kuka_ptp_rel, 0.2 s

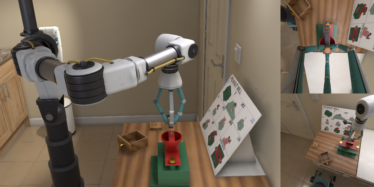R joints 93 54 -90 97 -88 92 -106, 511 -233 226, 0 1 -100, 86 -52 0, 16, tips 0 -15 198, 13 7 200, -12 7 199. Torso joints 463. Camera 430 -1231 779, -2 92 -40, 100 0 -6

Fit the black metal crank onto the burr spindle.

PTP_REL {A1 0.09, A2 2.90, A3 0.70, A4 -2.76, A5 -0.03, A6 0.94, A7 -11.00}
GRIP(20.2)
